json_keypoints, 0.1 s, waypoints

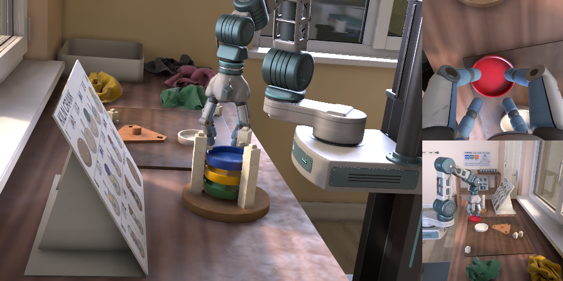R 397 113 76, 0 0 -100, 56 -83 0, 61, tips 0 -40 159, 40 0 159, 0 40 159, -40 0 159. Camera 650 1476 509, -15 -94 -31, -99 13 9
{"arm": {"points": [397.0, 113.0, 196.3, 374.3, 146.2, 76.2, 419.9, 79.2, 76.4], "thumb": [0.0, -40.5, 159.3], "index": [40.5, 0.0, 159.1], "middle": [0.0, 39.5, 158.8], "ring": [-40.5, 0.0, 159.2]}}

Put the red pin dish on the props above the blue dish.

{"arm": {"points": [397.8, 113.1, 197.0, 361.1, 166.9, 76.8, 434.7, 58.5, 77.2], "thumb": [0.0, -72.9, 162.9], "index": [86.7, 0.0, 158.8], "middle": [0.0, 72.7, 162.5], "ring": [-94.3, 0.0, 157.1]}}
